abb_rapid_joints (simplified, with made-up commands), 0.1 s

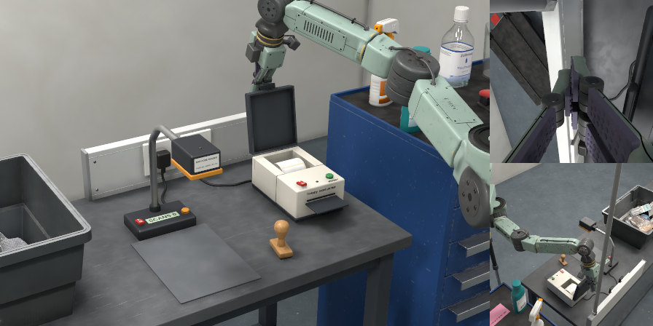R joints 66 103 -83 44 86 -86 -64, 768 -526 215, 23 -25 -94, -63 70 -34, 0. Torso joints 573. Camera 371 1295 932, 20 -87 -44, -97 -23 1
MoveAbsJ [66.3,103.0,-83.2,43.8,85.7,-86.2,-64.1], v10, fine, tool0;
g_MoveTo 0.0;
Set_torso [572.9];

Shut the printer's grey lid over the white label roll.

MoveAbsJ [71.0,103.8,-81.7,53.1,86.5,-88.4,-59.5], v400, fine, tool0;
g_MoveTo 0.8;
